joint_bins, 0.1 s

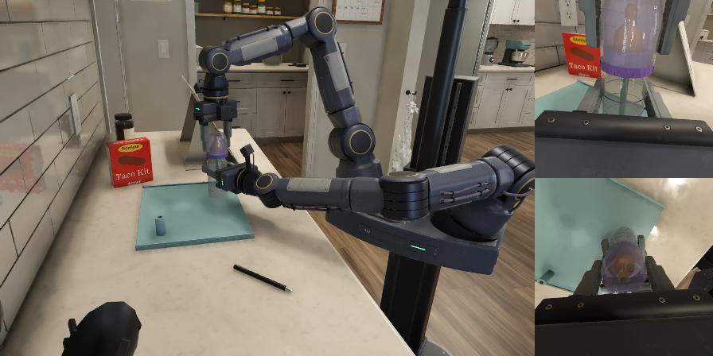R joints 38 5 8 90 -18 75 74, 353 -471 163, 1 1 -100, -98 20 0, 60. L joints -26 99 58 57 42 20 54, 352 -481 96, -18 -98 0, -98 18 0, 54. Torso joints 521. Base. Camera 1103 220 480, -76 -53 -38, -58 82 3

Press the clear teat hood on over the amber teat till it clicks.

127 127 128 127 128 130 129 109 128 128 128 128 128 128 128 102 128 128 128 128
